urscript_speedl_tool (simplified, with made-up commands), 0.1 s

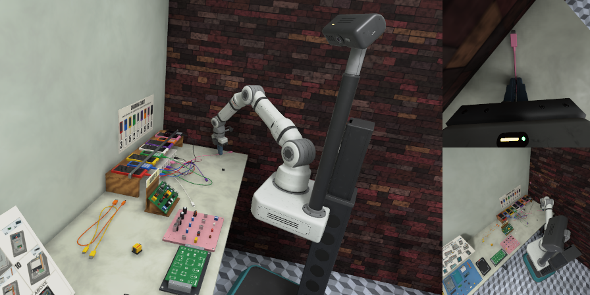R 80 736 1757, 16 98 13, 61 1 -80, 3. Base. Camera 1549, 4 37 93, 99 -12 0

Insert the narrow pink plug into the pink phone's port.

speedl(in_tool([-0.063, 0.021, -0.085, 0.00, 0.00, 0.00]), a=5)
rq_move(255)
set_base([0.000, 0.000, 0.00])
